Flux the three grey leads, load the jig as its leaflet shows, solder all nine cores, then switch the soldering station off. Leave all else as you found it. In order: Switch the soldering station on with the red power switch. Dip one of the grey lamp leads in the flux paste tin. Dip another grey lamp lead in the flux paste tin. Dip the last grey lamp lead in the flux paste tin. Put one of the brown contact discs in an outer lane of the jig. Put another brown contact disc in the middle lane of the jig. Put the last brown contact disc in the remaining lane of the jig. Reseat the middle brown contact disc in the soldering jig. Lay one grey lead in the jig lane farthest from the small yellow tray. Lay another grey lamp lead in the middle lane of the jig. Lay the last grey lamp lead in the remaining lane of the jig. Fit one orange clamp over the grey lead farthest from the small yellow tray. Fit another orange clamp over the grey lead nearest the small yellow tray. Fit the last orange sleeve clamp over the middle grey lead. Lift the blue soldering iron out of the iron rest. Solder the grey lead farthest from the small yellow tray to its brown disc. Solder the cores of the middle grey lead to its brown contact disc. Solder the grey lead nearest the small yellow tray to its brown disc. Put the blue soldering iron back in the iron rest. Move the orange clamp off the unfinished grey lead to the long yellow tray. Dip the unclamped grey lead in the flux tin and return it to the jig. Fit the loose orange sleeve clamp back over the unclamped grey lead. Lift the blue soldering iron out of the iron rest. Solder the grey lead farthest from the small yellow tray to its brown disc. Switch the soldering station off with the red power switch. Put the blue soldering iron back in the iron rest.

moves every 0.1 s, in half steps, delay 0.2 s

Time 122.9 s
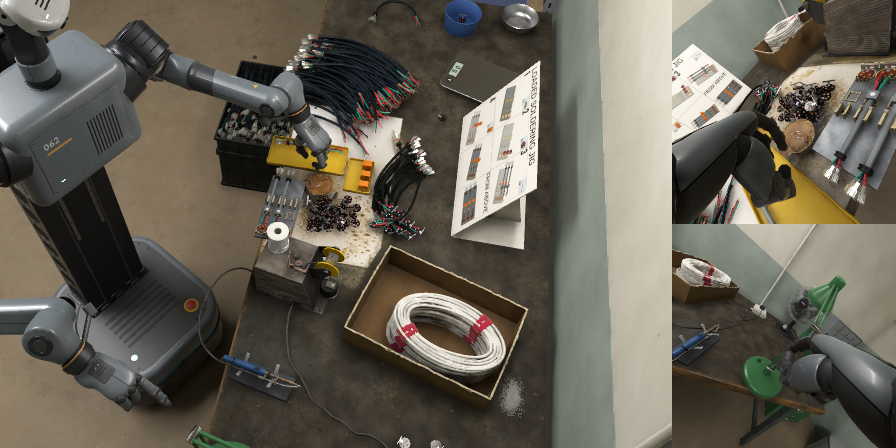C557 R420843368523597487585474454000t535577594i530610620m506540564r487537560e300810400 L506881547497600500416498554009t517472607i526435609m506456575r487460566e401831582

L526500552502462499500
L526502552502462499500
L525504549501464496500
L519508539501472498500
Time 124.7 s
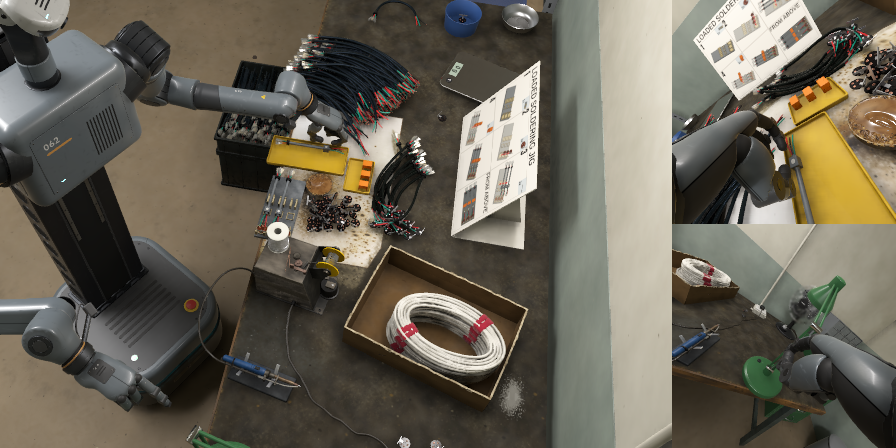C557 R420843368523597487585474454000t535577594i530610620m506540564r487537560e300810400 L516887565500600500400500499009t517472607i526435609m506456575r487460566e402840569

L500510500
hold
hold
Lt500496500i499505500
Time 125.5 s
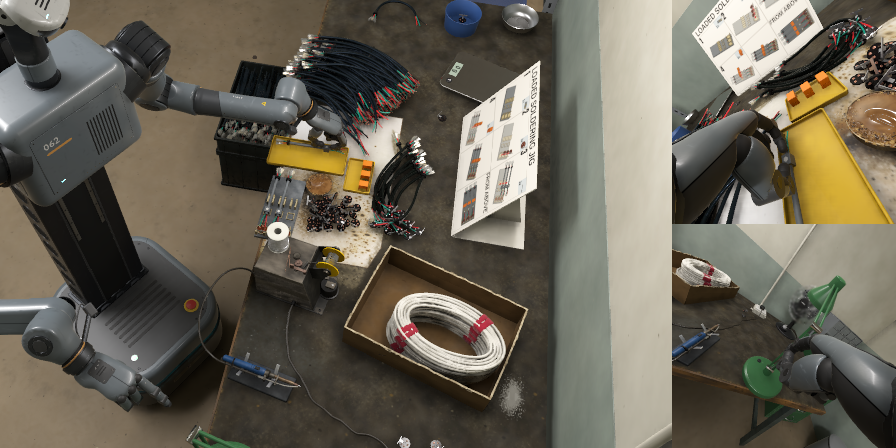C557 R420843368523597487585474454000t535577594i530610620m506540564r487537560e300810400 L516889565500600500400500498004t517469608i525440609m506456575r487460566e402841568

Lt501502499i500501499
Lt501499498i500502497m500500498r500500499
Li500502498m500500497r500500497
L500488500501500502500t500496499i500503499m500500497
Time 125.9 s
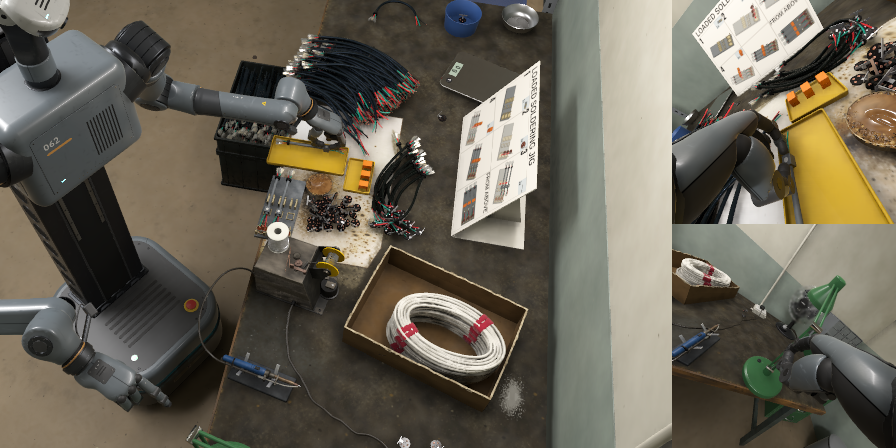C557 R420843368523597487585474454000t535577594i530610620m506540564r487537560e300810400 L516889565500600500400500498004t517470607i525442608m506456574r487460566e402841568

L502466501501500509500m500500497r500500497
L501448490502508513500t500496499i500504499m500500497r500500497
L495442475502520515500t501495498i500505498m500500497
L489454461501530511500t501494498m500500497r500500497
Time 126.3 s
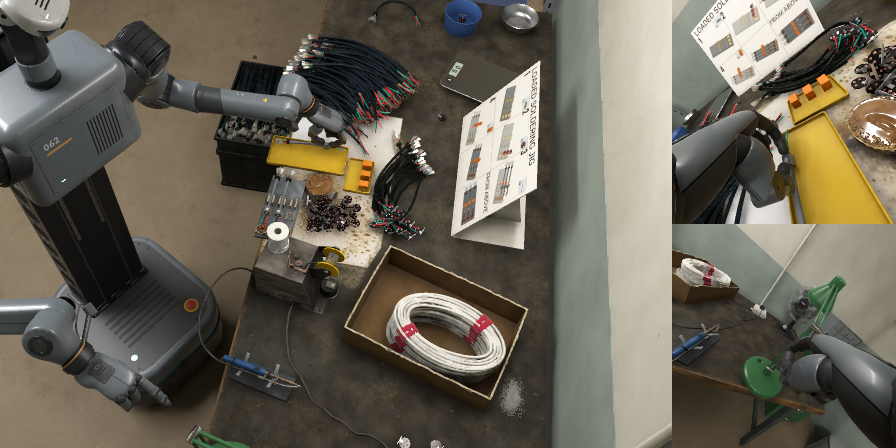C557 R420843368523597487585474454000t535577594i530610620m506540564r487537560e300810400 L516883564494600501400494500003t517469607i525442609m506456570r487460562e405840570

L485474454498536506500t501493498i500506497m500500497
L482490450498538501500
L479496452496538499500m500500497r500499498
L481498452496538499500
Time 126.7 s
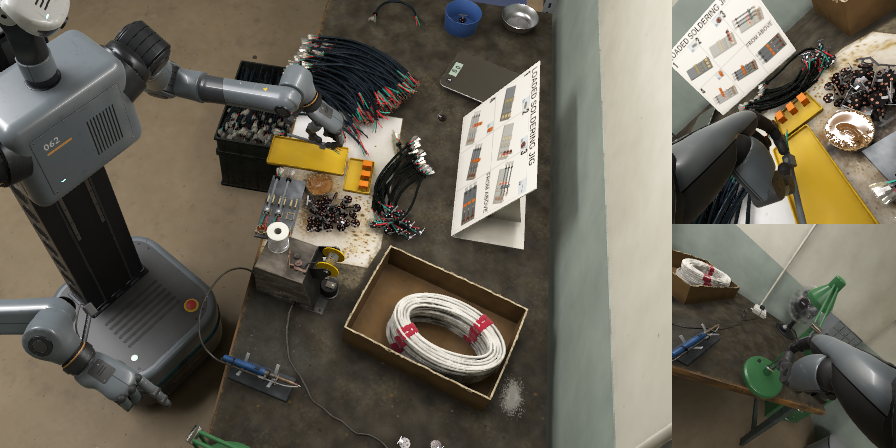C557 R420843368523597487585474454000t535577594i530610620m506540564r487537560e300810400 L512877555490599503404490524003t517469608i525442609m506456566r487460559e407837576

L482500450496538499500
L481500452496538499500m500499499r500499499
L481500452497538497500
L482500450497538497500e506496508
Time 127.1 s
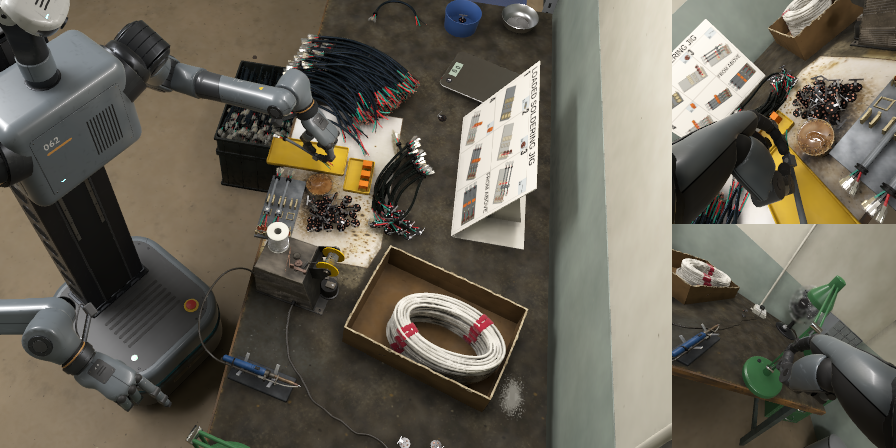C557 R420843368523597487585474454000t535577594i530610620m506540564r487537560e300810400 L508877544492600504414491551003t517469608i525443609m506456564r487458558e406834579

L480500450496538499500
L482498450496538499500
L481500452496538499500
L481500452496538499500
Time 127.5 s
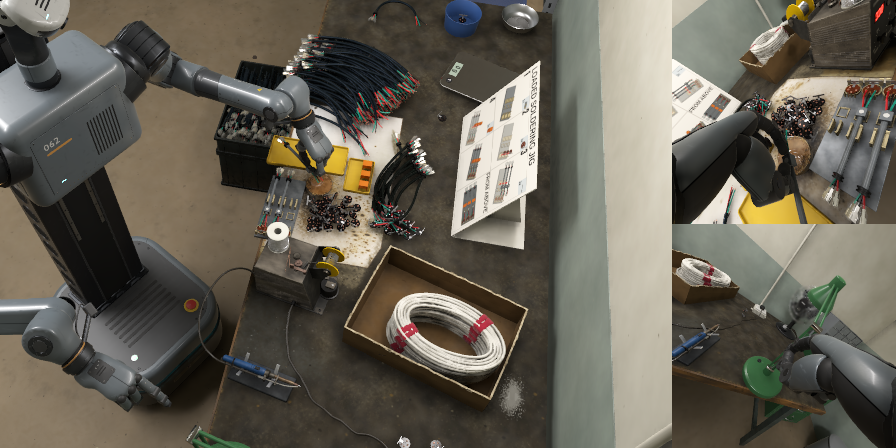C557 R420843368523597487585474454000t535577594i530610620m506540564r487537560e300811400 L504877534495600504432494573003t517469608i525443609m506455564r487458557e408833581

L481498452496538499500
L480498450496538499500
L482500450496538499500
L482500450498538499500
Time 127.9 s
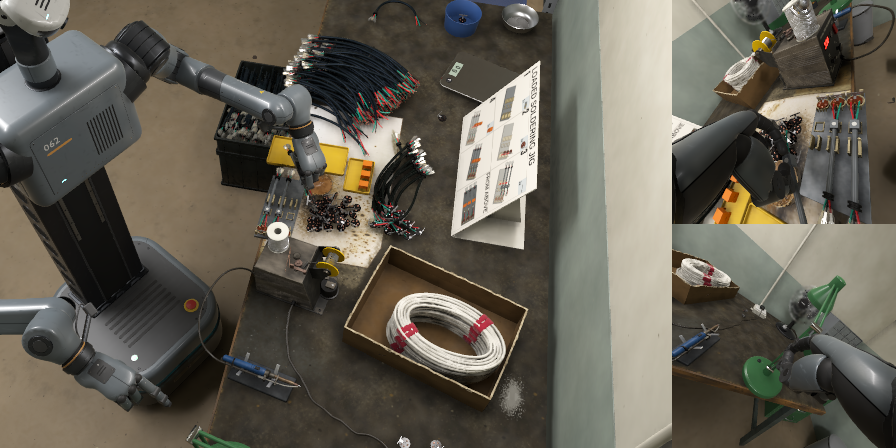C557 R420843368523597487585474454000t535577594i530610620m506540564r487537560e300811400 L499877523497600503455496589003t517469608i525443609m506455564r487458557e412831583

L481500452499538498500
L481504452497538497500
L481510452496538499500
L484518457496532499500
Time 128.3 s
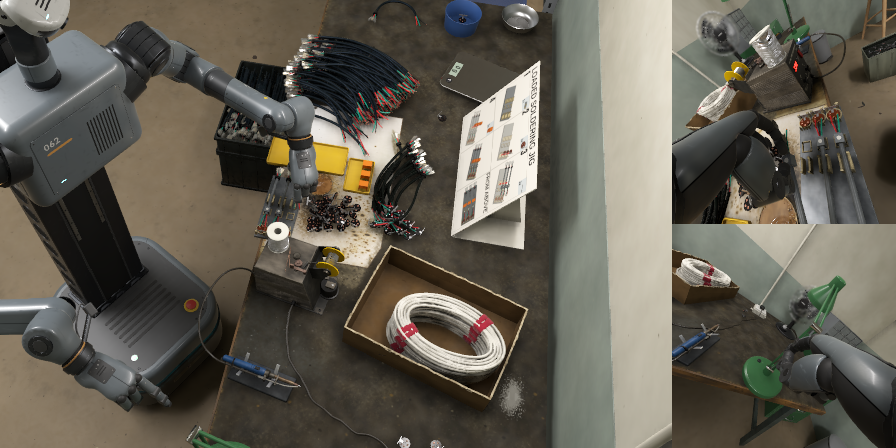C557 R420843368523597487585474454000t535577594i530610620m506540564r487537560e300811400 L495877513499600502482498598003t517469608i525443609m506455564r487458557e419830583

L488530469498524499500e517510484
L493528481498514499500
L496514493
hold
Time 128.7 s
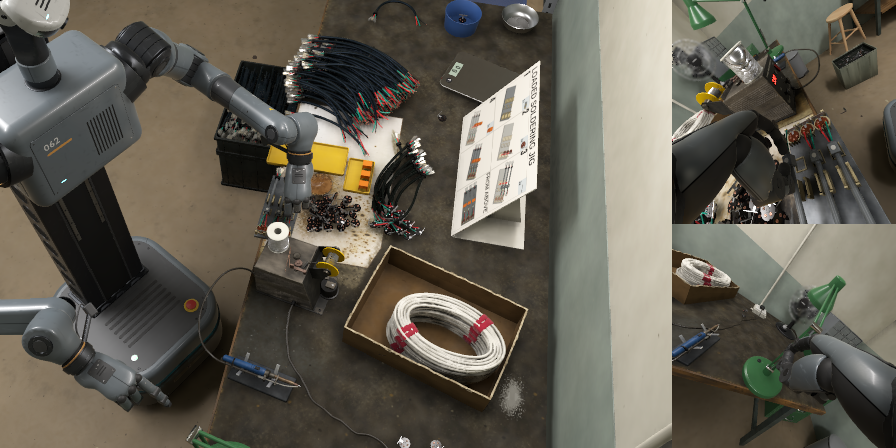C557 R420843368523597487585474454000t535577594i530610620m506540564r487537560e300811400 L493882506500600500500500600003t517469608i525443609m506455564r487458557e423831581

hold
hold
hold
L498508501502500499500
L496516501504500495500
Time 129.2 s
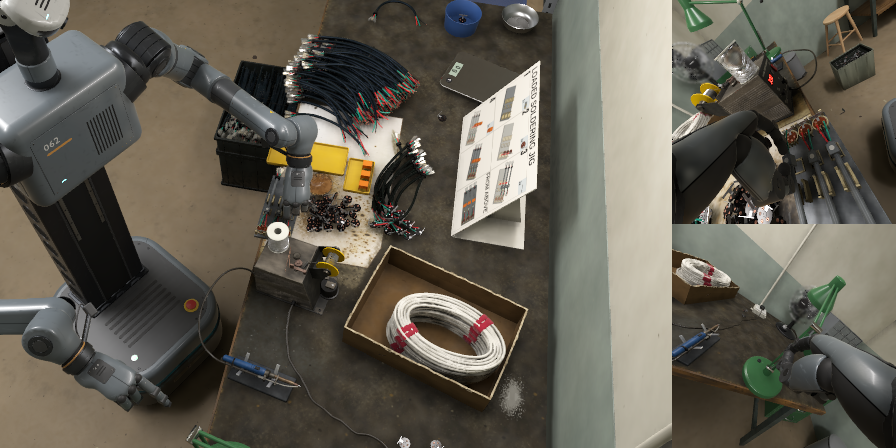C557 R420843368523597487585474454000t535577594i530610620m506540564r487537560e300811400 L492883506500600500501500600003t517469608i525443609m506455564r487458557e423832581

L496520501
L498518501
L500514500
L502512501
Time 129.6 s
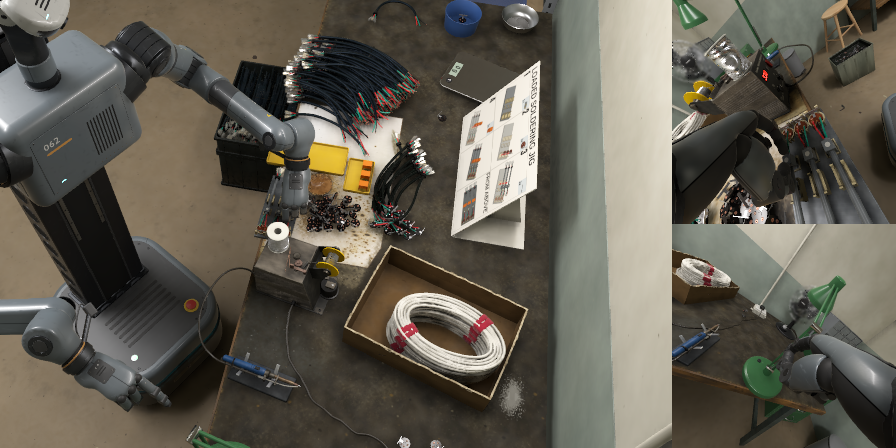C557 R420843368523597487585474454000t535577594i530610620m506540564r487537560e300811400 L492886506503600502501498600003t517468607i525442610m506455564r487458557e422832580

L500508500
hold
hold
L500500500
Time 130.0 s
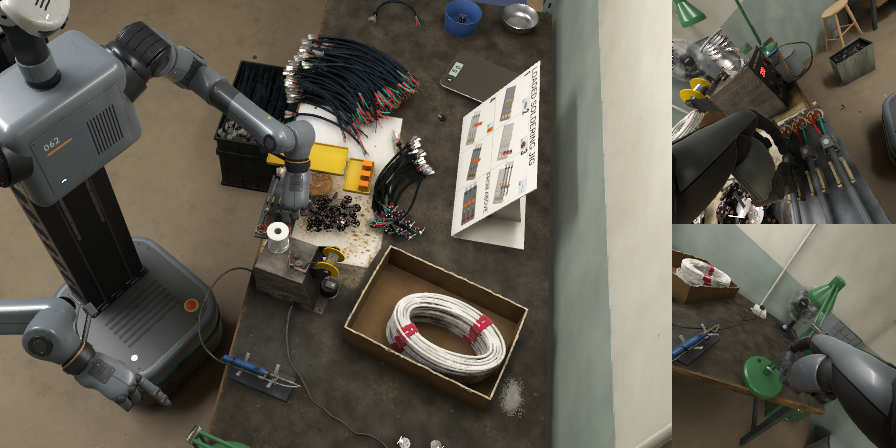C557 R420843368523597487585474454000t535577594i530610620m506540564r487537560e300811400 L492888506503600502501498600003t517468607i525442609m506455564r487458557e422833580

hold
hold
hold
L500500500
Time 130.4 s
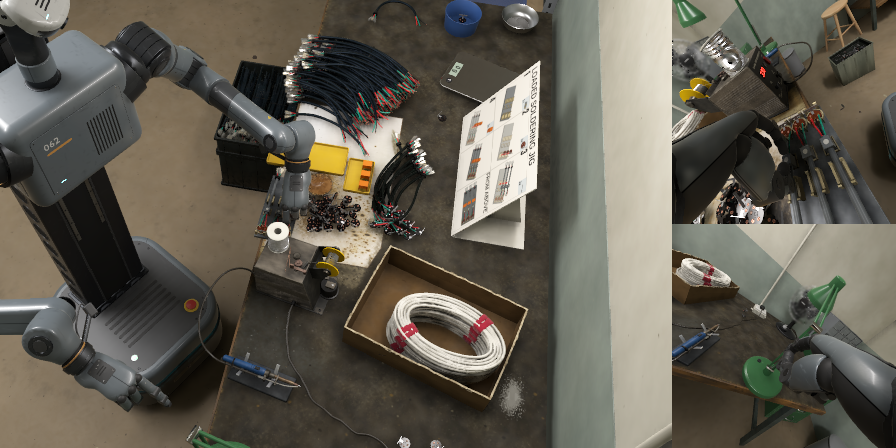C557 R420843368523597487585474454000t535577594i530610620m506540564r487537560e300811400 L492887506503600502501498600003t517468607i525442609m506455564r487458557e422833580

hold
hold
hold
Lt501496498i500505497
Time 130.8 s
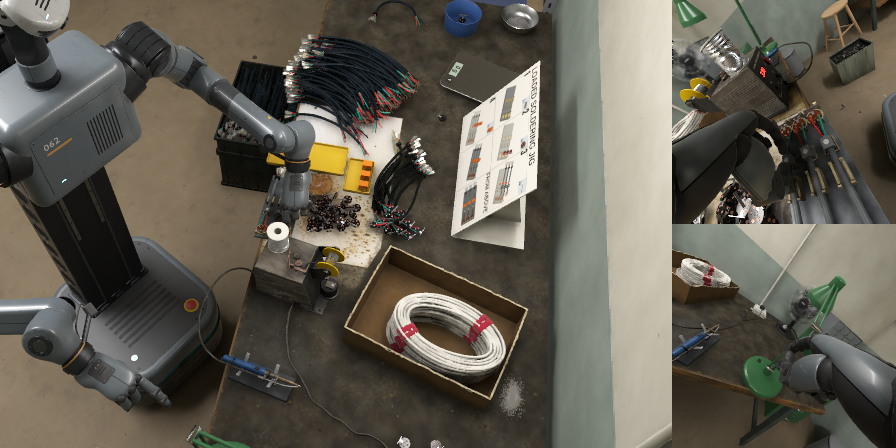C557 R420843368523597487585474454000t535577594i530610620m506540564r487537560e300811400 L492887506503600502501498600003t517468607i525442609m506455564r487458557e422833580

Lt500499499i500501499
Lt500501500i500499500
Lt500501500i500498500
Lt500502500i500497500
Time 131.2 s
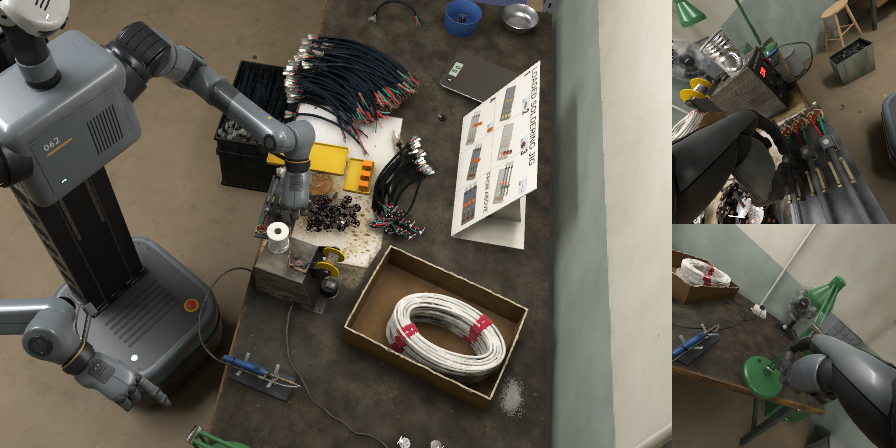C557 R420843368523597487585474454000t535577594i530610620m506540564r487537560e300811400 L492887506503600502501498600003t517469607i525442609m506455564r487458557e422833580

Lt500504500i500496500m500500501
Lt500507501i501492500m500501504r500501503
Lt500507501i501491500m500501507r500501505
Lt501504500m500501507r500502506
